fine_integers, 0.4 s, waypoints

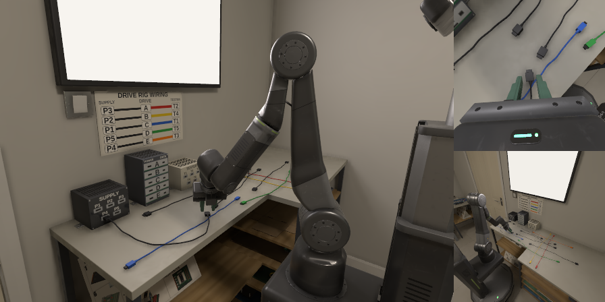R 447 18 39, 37 -34 -87, -68 -73 0, 29. Base. Camera -85 652 459, 56 -79 -25, -81 -59 2
44742,1827,3911,26665,-10523,7162,2881,0,0,0

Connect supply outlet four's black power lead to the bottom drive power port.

45458,1515,1994,26925,-10019,7229,2581,-11,-8,-1
